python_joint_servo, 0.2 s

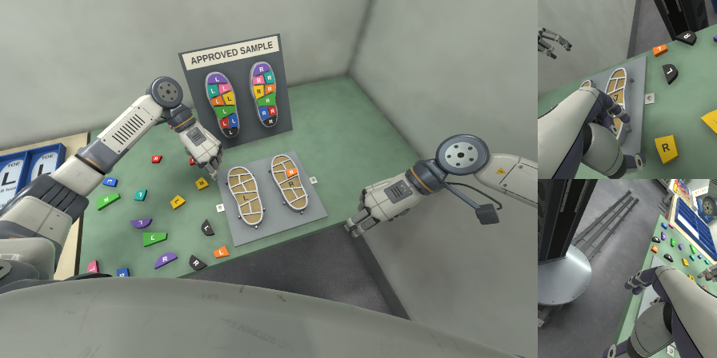R joints 66 63 -84 116 -70 68 104, 365 -188 107, 0 1 -100, -49 87 1, 86, tips 15 -4 124, 24 98 126, 6 98 126, -10 40 66, -22 39 60. L joints 36 42 -35 88 91 -102 -92, 466 249 71, 0 -2 -100, 54 84 -2, 31, tips 15 -15 125, 15 -78 125, 6 -43 74, -10 -40 66, -21 -39 60. Torso joints 728. Base. Head 10 57. Camera 119 12 625, 53 9 -84, 17 -99 0
right.servo_j([1.150, 1.091, -1.472, 2.023, -1.227, 1.178, 1.823])
right.gripper.move(0.086)
right.move_thumb(0.015, -0.004, 0.124)
right.move_index(0.024, 0.098, 0.126)
right.move_middle(0.006, 0.098, 0.126)
right.move_ring(-0.010, 0.040, 0.066)
right.move_little(-0.022, 0.039, 0.060)
left.servo_j([0.637, 0.741, -0.617, 1.529, 1.590, -1.774, -1.611])
left.gripper.move(0.031)
left.move_thumb(0.015, -0.015, 0.125)
left.move_index(0.015, -0.078, 0.125)
left.move_middle(0.006, -0.043, 0.074)
left.move_ring(-0.010, -0.040, 0.066)
left.move_little(-0.021, -0.039, 0.060)
torso.move(0.728)
base.move(0.000, 0.000, 0.000)
head.move(0.172, 1.001)

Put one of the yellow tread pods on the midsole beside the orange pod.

right.servo_j([1.151, 1.091, -1.472, 2.021, -1.226, 1.180, 1.822])
right.gripper.move(0.087)
right.move_middle(0.006, 0.098, 0.125)
right.move_ring(-0.010, 0.041, 0.066)
right.move_little(-0.021, 0.039, 0.059)
left.servo_j([0.679, 0.803, -0.709, 1.500, 1.627, -1.787, -1.738])
left.move_thumb(0.015, -0.014, 0.125)
torso.move(0.726)
